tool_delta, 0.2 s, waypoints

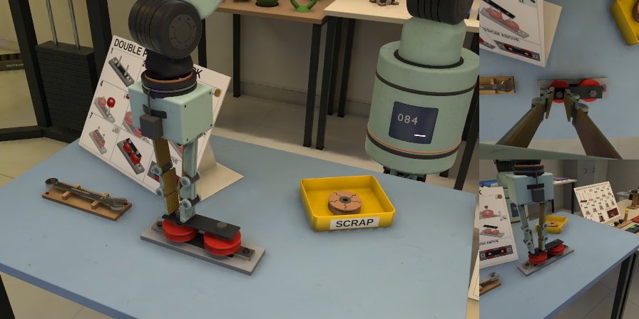R -114 549 748, 0 100 0, 82 0 -57, 28. Camera 635, 0 52 86, 100 0 0

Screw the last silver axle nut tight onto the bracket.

R500500500500500500472
